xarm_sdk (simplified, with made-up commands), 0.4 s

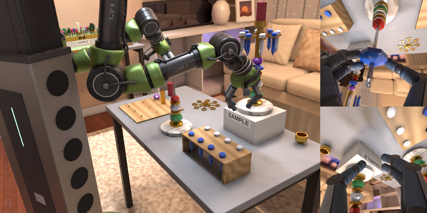R 338 -439 179, 31 14 -94, -42 91 0, 31, tips 0 -24 146, 12 24 147, -12 24 147. L 407 -155 253, 22 -41 -89, 78 62 -9, 39, tips 0 28 129, 12 -30 131, -12 -25 130. Base. Camera -498 -659 538, 77 51 -39, 52 -85 -7
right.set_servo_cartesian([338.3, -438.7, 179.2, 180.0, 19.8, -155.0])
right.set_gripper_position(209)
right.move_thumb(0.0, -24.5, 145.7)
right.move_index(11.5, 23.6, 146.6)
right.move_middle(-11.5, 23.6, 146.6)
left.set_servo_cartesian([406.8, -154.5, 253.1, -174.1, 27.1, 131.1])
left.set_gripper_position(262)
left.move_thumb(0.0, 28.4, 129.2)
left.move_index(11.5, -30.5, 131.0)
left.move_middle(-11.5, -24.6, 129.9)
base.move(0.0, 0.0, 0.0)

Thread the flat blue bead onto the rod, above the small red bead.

right.set_servo_cartesian([338.4, -438.8, 179.2, 180.0, 19.8, -154.9])
right.set_gripper_position(212)
right.move_thumb(0.0, -24.8, 145.8)
right.move_index(11.5, 23.9, 146.5)
right.move_middle(-11.5, 23.9, 146.5)
left.set_servo_cartesian([407.3, -154.1, 172.7, -174.1, 27.2, 131.1])
left.set_gripper_position(161)
left.move_thumb(0.0, 18.3, 125.2)
left.move_index(11.5, -17.6, 126.2)
left.move_middle(-11.5, -19.2, 127.8)
base.move(0.3, 0.1, 0.0)
